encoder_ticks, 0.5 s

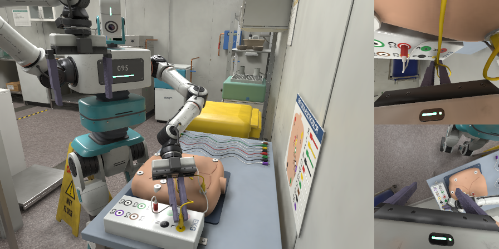R joints -22 136 48 107 135 -91 46, 370 -239 373, 0 0 -100, 0 100 0, 128. L joints 72 3 -95 67 27 -41 63, 660 -127 83, 70 -40 -59, 49 87 0, 14. Torso joints 378. Base. Camera 1048 -482 538, -68 65 -34, 68 73 3
1797,3600,2590,3269,3583,1018,2569,128,2864,2078,971,2807,2361,1581,2769,14,378,0,0,2048

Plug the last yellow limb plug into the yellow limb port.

1792,3601,2588,3266,3581,1020,2566,128,2853,2061,953,2765,2372,1601,2767,0,378,0,0,2048
